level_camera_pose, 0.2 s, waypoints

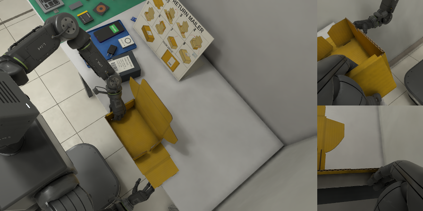R 67 1229 101, 37 34 87, 75 -66 -6, 59, tips 12 3 105, 18 75 106, 3 75 105, -11 75 102, -22 74 92. L -97 1162 396, -22 97 -12, -51 -1 86, 6, tips 15 -33 102, 17 -51 104, 4 -52 104, -11 -49 102, -24 -51 92. Base. Camera 1934, 10 93 36, 99 -11 0
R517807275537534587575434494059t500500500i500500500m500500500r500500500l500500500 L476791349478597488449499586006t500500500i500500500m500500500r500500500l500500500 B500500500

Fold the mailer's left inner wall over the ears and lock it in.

Rl499503499 L475794348476596486449500586000t498495499i500503499m500500499r500501499l501499500
